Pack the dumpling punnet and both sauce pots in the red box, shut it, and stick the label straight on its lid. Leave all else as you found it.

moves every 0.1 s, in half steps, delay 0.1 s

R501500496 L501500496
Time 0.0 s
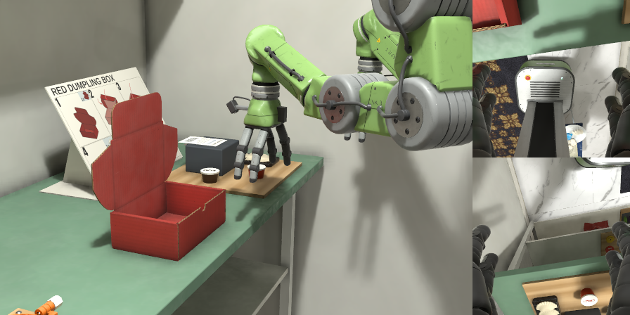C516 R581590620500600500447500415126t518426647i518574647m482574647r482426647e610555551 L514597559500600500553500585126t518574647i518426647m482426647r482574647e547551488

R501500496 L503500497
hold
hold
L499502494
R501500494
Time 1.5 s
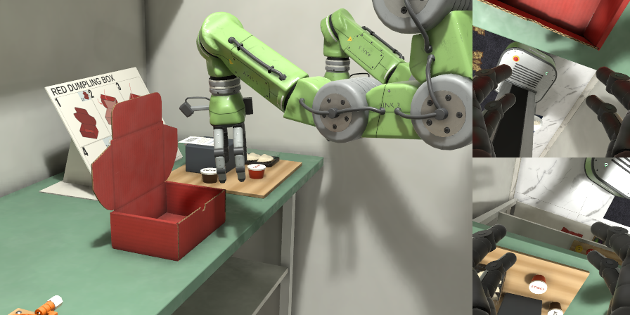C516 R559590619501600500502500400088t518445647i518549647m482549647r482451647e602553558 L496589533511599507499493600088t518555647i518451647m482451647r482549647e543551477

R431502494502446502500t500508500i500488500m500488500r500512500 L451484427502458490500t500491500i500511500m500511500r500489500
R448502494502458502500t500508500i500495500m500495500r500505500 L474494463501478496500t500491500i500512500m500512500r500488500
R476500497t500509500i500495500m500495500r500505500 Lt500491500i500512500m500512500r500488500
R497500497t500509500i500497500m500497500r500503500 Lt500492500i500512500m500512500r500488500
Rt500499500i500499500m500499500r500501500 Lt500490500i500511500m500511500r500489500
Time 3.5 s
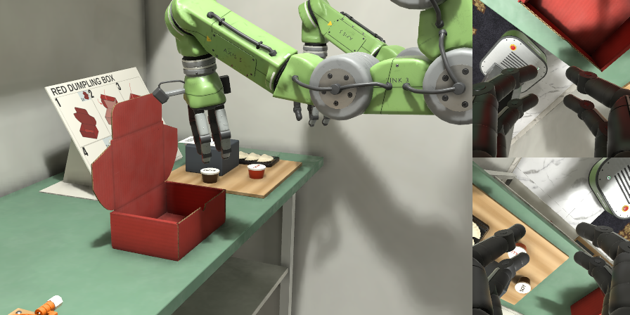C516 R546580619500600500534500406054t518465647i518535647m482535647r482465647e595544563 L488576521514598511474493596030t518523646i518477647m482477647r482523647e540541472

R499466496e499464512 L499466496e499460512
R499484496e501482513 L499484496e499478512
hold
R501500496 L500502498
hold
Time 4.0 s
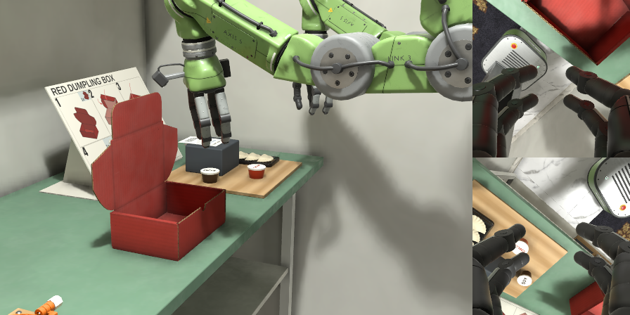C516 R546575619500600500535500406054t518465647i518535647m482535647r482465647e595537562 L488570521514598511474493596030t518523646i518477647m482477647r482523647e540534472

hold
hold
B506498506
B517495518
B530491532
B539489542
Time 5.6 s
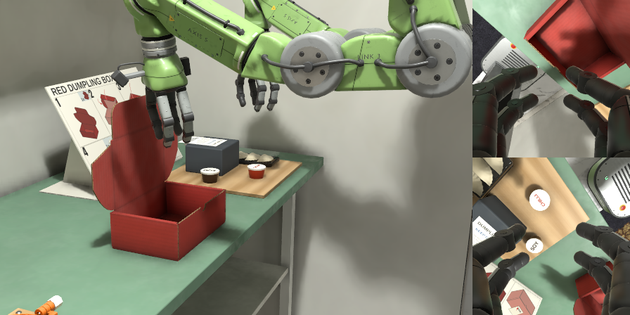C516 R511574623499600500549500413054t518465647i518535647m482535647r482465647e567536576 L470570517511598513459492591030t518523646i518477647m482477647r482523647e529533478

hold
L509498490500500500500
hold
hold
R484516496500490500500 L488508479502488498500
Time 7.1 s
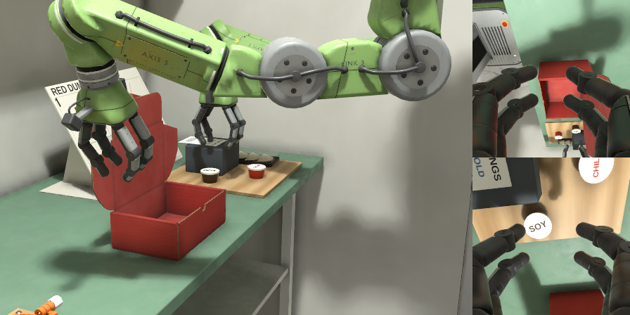C516 R486599619501600500591499459054t518465647i518535647m482535647r482465647e552545579 L452575481513595528409500542030t518523646i518477647m482477647r482523647e518535465

R499504496500496502500
hold
hold
hold
hold
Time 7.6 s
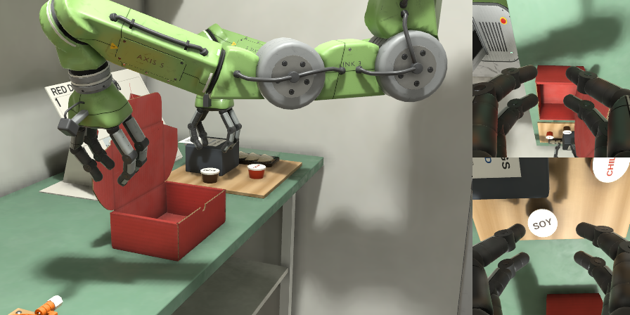C516 R485600619500600500592500462054t518465647i518535647m482535647r482465647e552545579 L451575479512595529408500538030t518523646i518477647m482477647r482523647e518535465

R501500494
L498502498
R503500495
hold
hold
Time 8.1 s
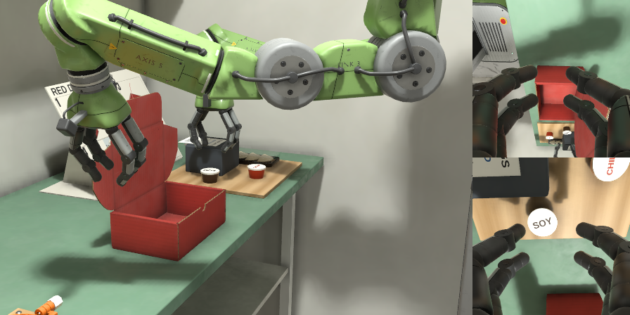C516 R485600619500600500592500462054t518465647i518535647m482535647r482465647e552545579 L451575480512595529408500538030t518523646i518477647m482477647r482523647e517535465

hold
R496518499
R491538502
R488552506
R488558508
R493558505
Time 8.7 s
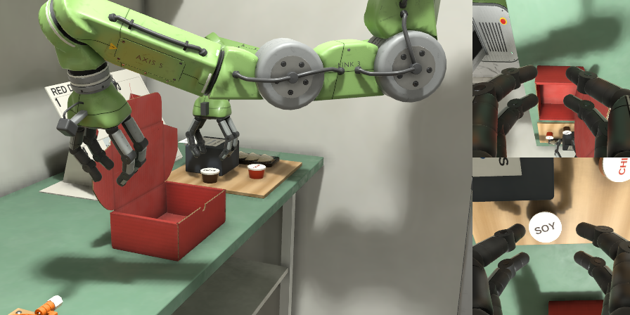C516 R484606620501600500592499462054t518465647i518535647m482535647r482465647e551547580 L451575479512595529408500538030t518523646i518477647m482477647r482523647e518535465

R498552500
R503542497
R503532497
R503516497
hold
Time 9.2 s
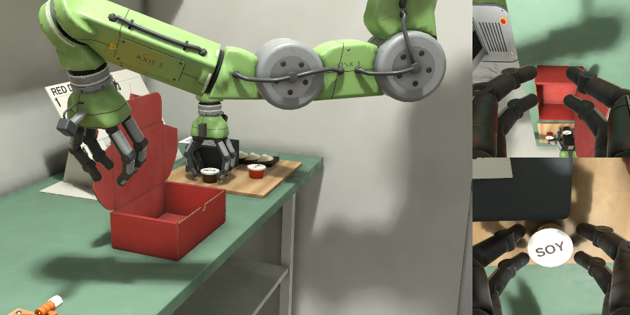C516 R482620621501600500592499462054t518465647i518535647m482535647r482465647e550551581 L451575480512595529408500538030t518523646i518477647m482477647r482523647e518535465

R501500496
hold
Rt500503500i500497500m500497500r500503500
Rt500509500i500492500m500492500r500508500
Rt500512500i500488500m500488500r500512500
Rt500512500i500488500m500488500r500512500
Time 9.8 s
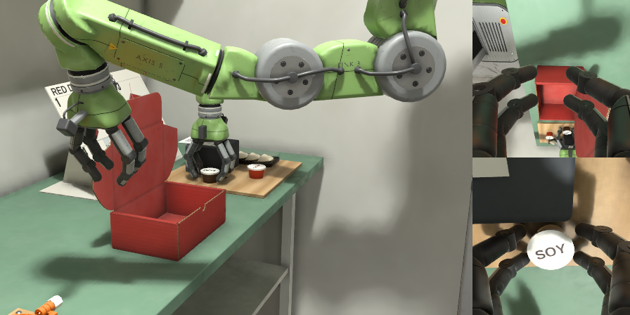C516 R482620621500600500592500462048t518468647i518532647m482532647r482468647e550551581 L451575480512595529408500538030t518523646i518477647m482477647r482523647e518535465

Rt500511500i500488500m500488500r500512500
Rt500504499i500496499m500496499r500504499
Rt500506497i500491497m500491497r500508497
Rt500510495i500486494m500485494r500513494
Rt500511496i500485494m500484494r500515495
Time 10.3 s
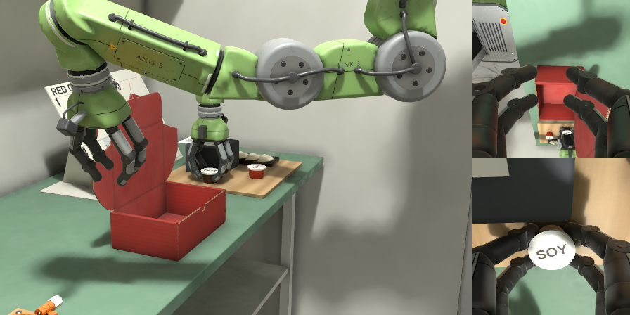C516 R482620621500600500592500462025t519480646i518521646m482521646r482480646e550551581 L451575480512595529408500538030t518523646i518477647m482477647r482523647e518535465

hold
Rr500513496
hold
hold
R503476497500502500500
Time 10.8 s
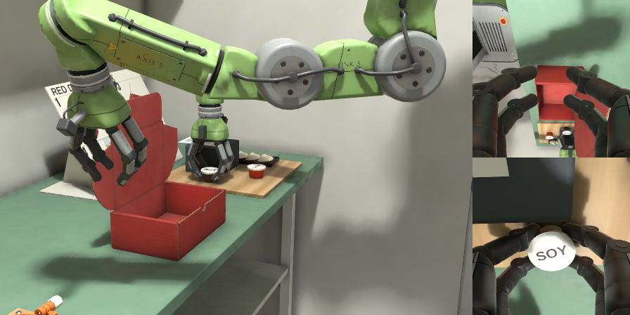C516 R482620621500600500592500462022t519481645i518519645m482520646r482481645e550551581 L451575480512595529408500538030t518523646i518477647m482477647r482523647e518535465

R506452491500506502500
R513440470498522502500
R520444447494538499500
R525454434492548498500
R527466428490554498500
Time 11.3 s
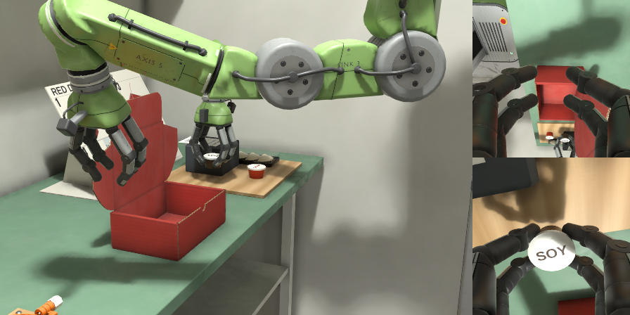C516 R485607614499600498583500445022t519481645i518519645m482520646r482481645e553550578 L451575480512595529408500538030t518523646i518477647m482477647r482523647e518535465

R527472426488556497500
R525474426488556499500
R522476421488556499500
R517476416488556497500
R508480403488556497500
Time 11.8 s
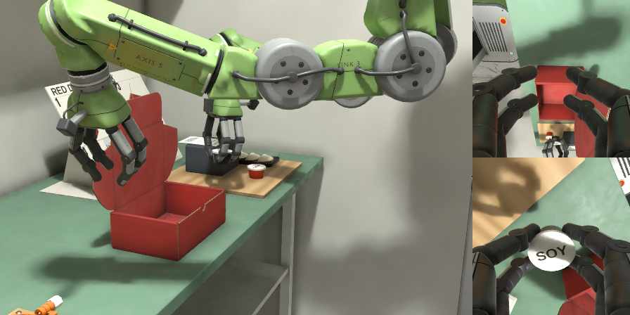C516 R491600594495599490546493412022t519481645i518519645m482520646r482481645e563553570 L451575480512595529408500538030t518523646i518477647m482477647r482523647e517535465

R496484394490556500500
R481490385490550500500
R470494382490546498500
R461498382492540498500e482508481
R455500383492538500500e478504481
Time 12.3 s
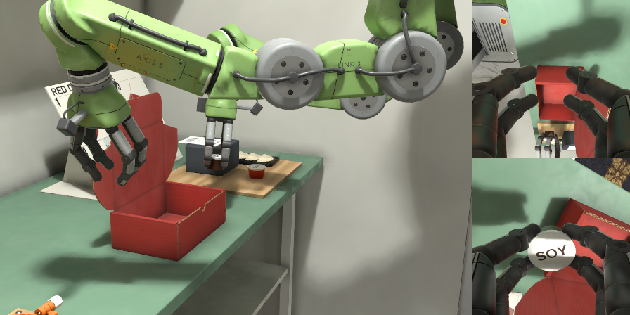C516 R487596566490598485502485401022t519481645i518519645m482520646r482481645e566558563 L451575479512595529408500538030t518523646i518477647m482477647r482523647e517535465

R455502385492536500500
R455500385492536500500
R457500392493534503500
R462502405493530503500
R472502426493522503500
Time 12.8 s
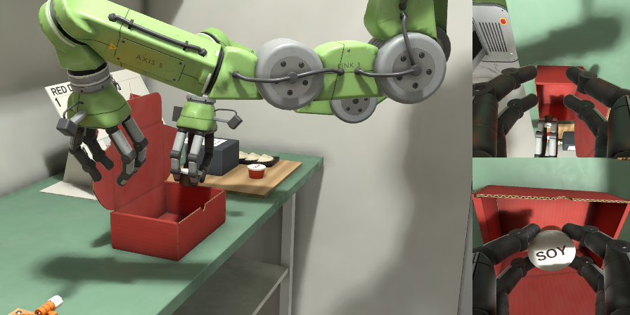C516 R475596538485598484471480406022t519481645i518519645m482520646r482481645e558558555 L451575480512595529408500538030t518523646i518477647m482477647r482523647e517535465

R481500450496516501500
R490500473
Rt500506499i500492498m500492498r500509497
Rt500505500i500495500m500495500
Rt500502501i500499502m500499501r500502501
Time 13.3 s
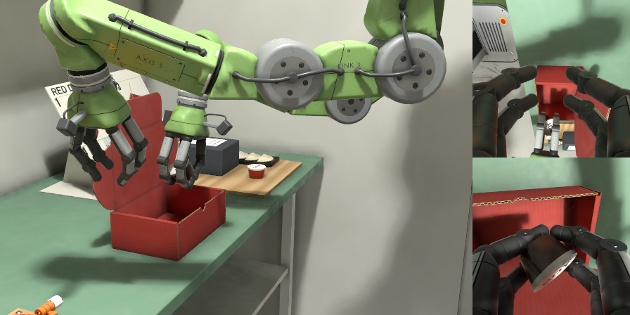C516 R471596529483597483462478410000t519492643i518506641m482507642r482493642e554558551 L451575480512595529408500538030t518523646i518477647m482477647r482523647e518535465

Rt500499502i500502503m500501502r500499502
Rt500498502i500505503m500504503r500496503
R498504498502500498500t500496501m500504502
R495514505513500495500i500504501r500497501
R489526512525500489500t500497501i500503501m500503501r500497501
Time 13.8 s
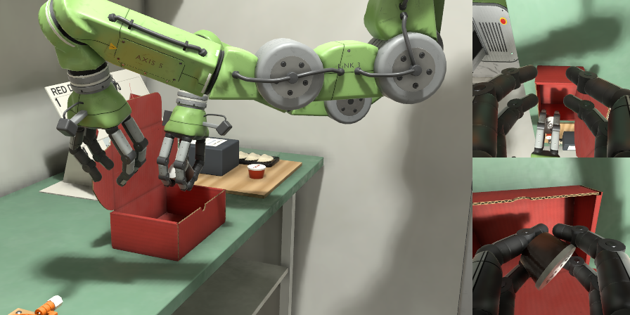C516 R471597529484597484462479410005t519489645i518510645m482510645r482490645e553558551 L451575480512595529408500538030t518523646i518477647m482477647r482523647e517535465

R481536518535500483500t500498501i500503501r500497501
R479540520539500480500t500498501m500503501r500497501
R481544518539500482500i500502501
R486546515537500484500
R489548512534500485500t500499500i500502500m500501500r500499500
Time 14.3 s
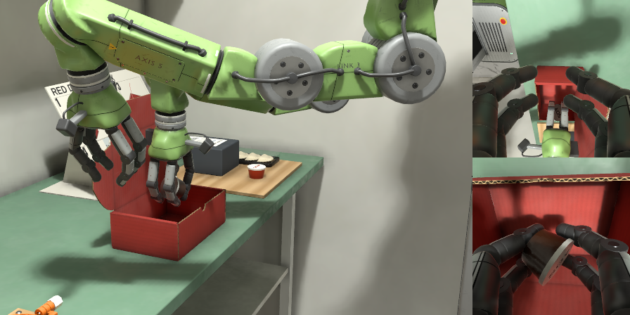C516 R467607536500599515462514409012t519486646i518513646m482514646r482487646e542551545 L451575479512595529408500538030t518523646i518477647m482477647r482523647e518535465

R492546506530500486500r500499500
R495542505525500491500i500501500m500501500
R497538505520500494500
R499534506511500496500
R501528506r500499500
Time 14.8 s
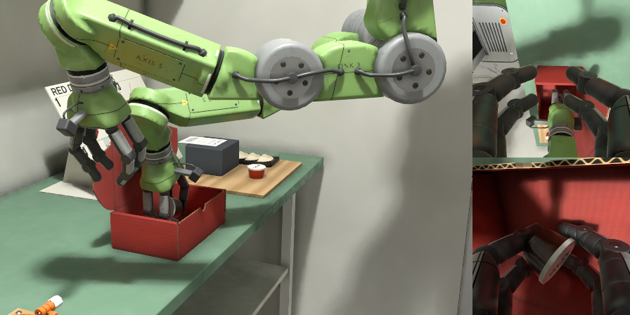C516 R465618539510592538465539415014t519485646i518515646m482515646r482486646e530544538 L451575479512595529408500538030t518523646i518477647m482477647r482523647e518535465

R503528507
R503524507
R502514502
hold
R498504498
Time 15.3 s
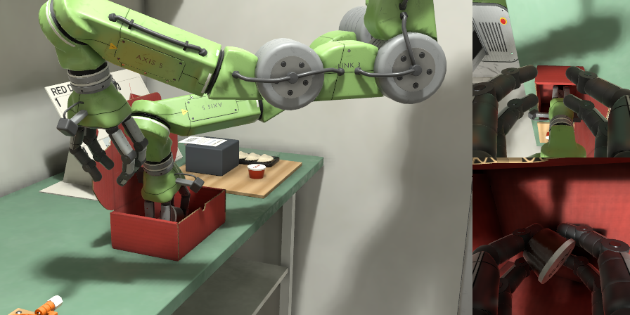C516 R466622541510592538464539415013t519485646i518514646m482515646r482485646e530545538 L451575480512595529408500538030t518523646i518477647m482477647r482523647e518535465

hold
hold
R500498500i500502501
R502492502t500499500i500503501m500501500r500499500
R501488504t500495501i500506501m500505501r500495501
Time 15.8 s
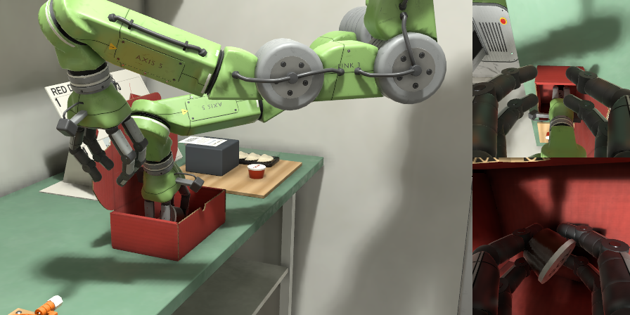C516 R466622541510592538464539415014t519485646i518514646m482515646r482485646e530545539 L451575480512595529408500538030t518523646i518477647m482477647r482523647e518535465

R501490504t500497500i500504500m500503500r500496500
R501494504t500492500i500508500m500508500r500492500
R503498505t500498500i500502500m500502500r500498500
R503496505t500494500i500506500m500507500r500493500
R503496505t500498500i500503500m500503500r500497500
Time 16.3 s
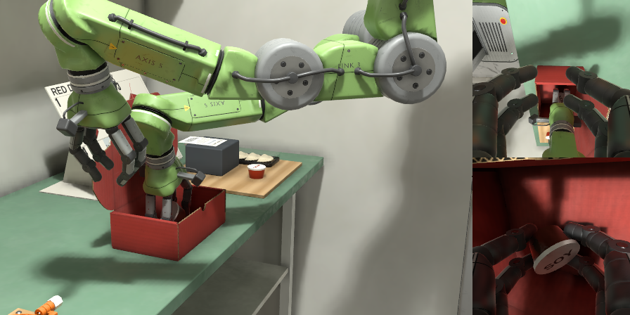C516 R467620543510592538464539415028t519478647i518522647m482522647r482479646e532546540 L451575480512595529408500538030t518523646i518477647m482477647r482523647e518535465

R505498505t500492500i500508500m500508500r500492500
R503498505t500498500i500502500m500502500r500498500
R503498507t500494500i500506500m500506500r500493500
R505498507t500490500i500510500m500510500r500490500
Ri500511500m500510500r500489500
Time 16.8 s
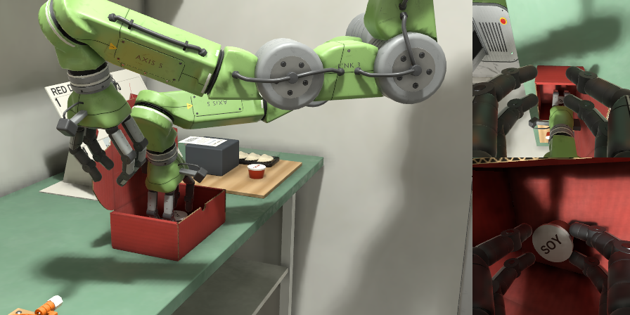C516 R468619545510592538464539415042t519471647i518529647m482529647r482471646e534548541 L451575480512595529408500538030t518523646i518477647m482477647r482523647e518535465

Ri500508500
hold
Rr500499500
Rt500503500i500497500m500497500r500503500
R500506498489500504500i500495500m500495500r500504500
R500508500473500508500t500507499i500489499m500489499r500510499
